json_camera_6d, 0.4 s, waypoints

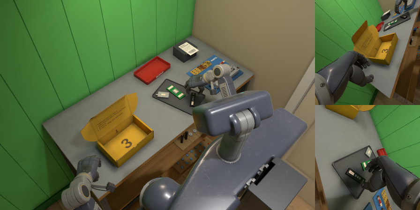R 204 -71 1440, 4 46 89, -98 -14 12, 40, tips 15 20 124, 21 74 126, 4 74 125, -13 75 122, -28 76 110. L -242 265 1043, 0 41 91, 3 91 -41, 30, tips 15 -24 124, 21 -70 126, 4 -69 125, -13 -71 122, -28 -72 109. Base. Camera 1147, -1 -64 -77
{"right": {"position": [0.204, -0.071, 1.440], "rotation": [-0.177, 0.877, -0.446, -0.983, -0.138, 0.120], "gripper": 0.040, "thumb": [0.015, 0.020, 0.124], "index": [0.021, 0.074, 0.126], "middle": [0.004, 0.074, 0.125], "ring": [-0.013, 0.075, 0.122], "little": [-0.028, 0.076, 0.110]}, "left": {"position": [-0.242, 0.265, 1.043], "rotation": [1.000, -0.024, 0.011, 0.027, 0.910, -0.414], "gripper": 0.030, "thumb": [0.015, -0.024, 0.124], "index": [0.021, -0.070, 0.126], "middle": [0.004, -0.069, 0.125], "ring": [-0.013, -0.071, 0.122], "little": [-0.028, -0.072, 0.109]}, "base": [0.000, 0.000, 0.000]}

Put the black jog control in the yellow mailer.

{"right": {"position": [0.206, -0.031, 1.488], "rotation": [-0.177, 0.876, -0.448, -0.983, -0.136, 0.121], "gripper": 0.040, "thumb": [0.014, 0.020, 0.124], "index": [0.021, 0.074, 0.126], "middle": [0.004, 0.074, 0.125], "ring": [-0.013, 0.075, 0.122], "little": [-0.028, 0.077, 0.110]}, "left": {"position": [-0.242, 0.265, 1.043], "rotation": [1.000, -0.024, 0.011, 0.027, 0.910, -0.414], "gripper": 0.030, "thumb": [0.016, -0.024, 0.124], "index": [0.021, -0.070, 0.125], "middle": [0.004, -0.070, 0.125], "ring": [-0.013, -0.071, 0.122], "little": [-0.028, -0.072, 0.109]}, "base": [0.000, 0.000, 0.000]}
